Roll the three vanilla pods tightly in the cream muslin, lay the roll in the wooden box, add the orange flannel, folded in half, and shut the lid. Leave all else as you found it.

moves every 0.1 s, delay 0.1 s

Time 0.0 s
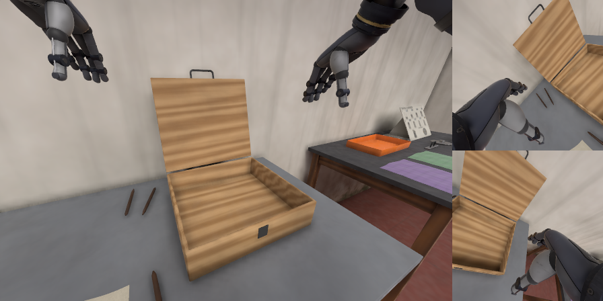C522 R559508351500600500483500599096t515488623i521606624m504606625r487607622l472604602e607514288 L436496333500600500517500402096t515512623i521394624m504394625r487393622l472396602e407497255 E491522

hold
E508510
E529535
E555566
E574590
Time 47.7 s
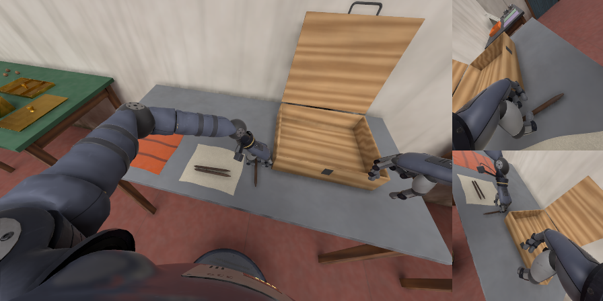C552 R605597298500600500465500594039t515520624i524574625m506574625r490540566l478539560e637564202 L536652347500600500401500513014t517474607i518432608m506457574r490460566l479460559e442572331 E515552

L498524500
L499517500
L500509500
L500503500
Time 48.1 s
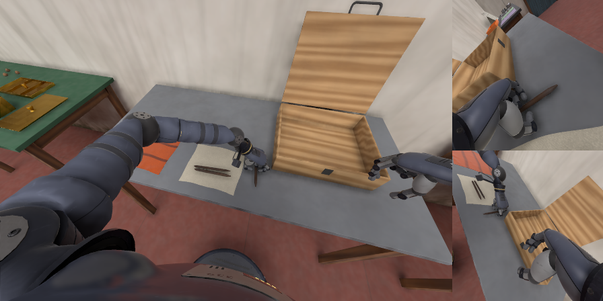C552 R605597298500600500465500594039t515520624i524574625m506574625r490540566l478539560e637564201 L535660347500600500401500514015t517474607i518432608m506457574r490460566l479460559e444579329 E515552

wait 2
Lt500499500i500501500
Lt500495500i500505500
hold
Li500505500
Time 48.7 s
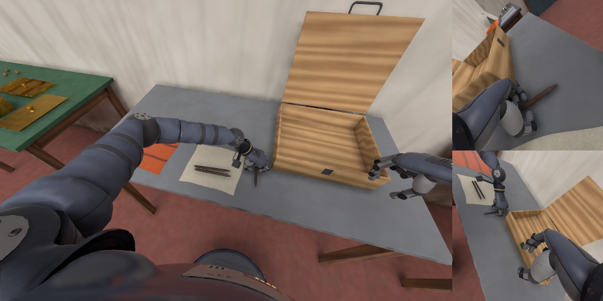C552 R605597298500600500465500594039t515520624i524574625m506574625r490540566l478539560e637564201 L535661347500600500401500514011t517472607i517434608m506457574r490460566l479460559e444579329 E515552

Li500505500
Lt500499500i501505500
Lt500498500i501506500
Lt500497500i501506500
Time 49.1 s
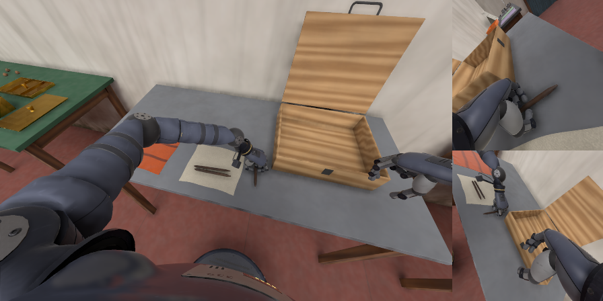C552 R605597298500600500465500594039t515520624i524574625m506574625r490540566l478539560e637564201 L535661347500600500401500514006t517469607i518440608m506457574r490460566l479460559e444579329 E515552

Lt500496500i500506500
Lt500501499i500501499
Lt501499498i501503498m500500499r500500499
Lt501496497i501505496m500500497r500500497l500500497
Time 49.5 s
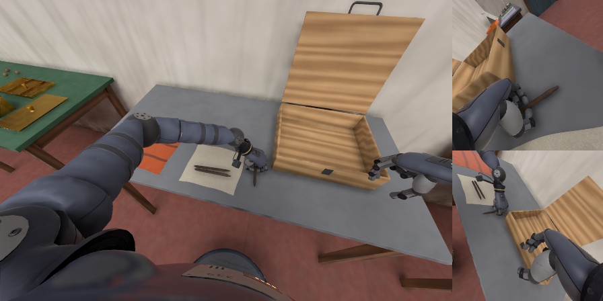C552 R605597298500600500465500594039t515520624i524574625m506574625r490540566l478539560e637564202 L535661347500600500401500514002t517468607i518443609m506457574r490460566l479460559e444579329 E515552

Lt501494497
Lm500500497r500500497
Lt500494498i501506497m500500497r500500497l501500498
Li501507497m500500497r500500497l501499498
